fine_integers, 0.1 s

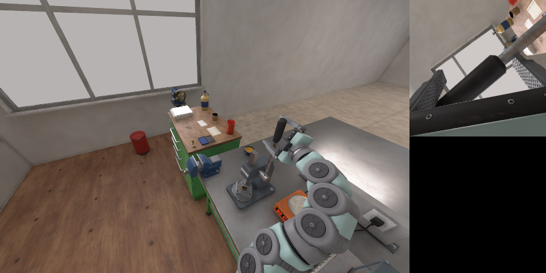R 828 -134 548, 93 34 -12, -23 30 -92, 110. Base. Camera 304 23 875, 77 21 -61, 26 -96 0
82777,-13382,54782,-12133,12382,-6277,11000,0,0,0

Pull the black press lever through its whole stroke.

80520,-9942,54047,-12979,10698,-6996,10976,0,0,0
